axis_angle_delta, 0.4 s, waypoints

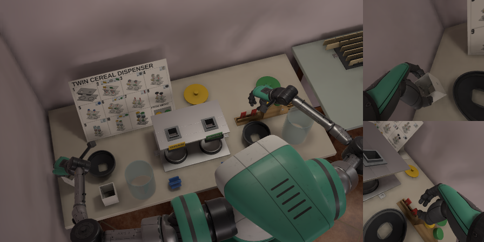R 543 -238 914, 3 6 -100, 93 38 5, 15, tips 15 32 124, 24 61 125, 7 62 125, -10 40 66, -21 39 59. L 488 579 866, 0 1 -100, -69 -73 -1, 54, tips 16 -13 124, 23 -82 125, 6 -82 125, -10 -41 57, -22 -40 52. Base. Camera -319 304 2464, 49 -12 -86, -27 -96 -2

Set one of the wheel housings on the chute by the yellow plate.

right position: 0.0 0.0 0.0; thumb: 0.0 0.0 0.0; index: 0.0 -0.1 0.0; middle: 0.0 0.0 0.0; ring: 0.0 0.0 0.0; little: 0.0 0.0 0.0
left position: -0.7 -2.5 5.6; rotation: 0.07 0.00 -1.00 16.5; gripper: 4.0; thumb: 0.1 -2.4 -0.4; index: -0.1 1.2 -0.1; middle: 0.0 1.4 -0.3; ring: 0.0 -0.1 -0.1; little: 0.0 0.0 0.0
base: 0.0 0.0 0.0
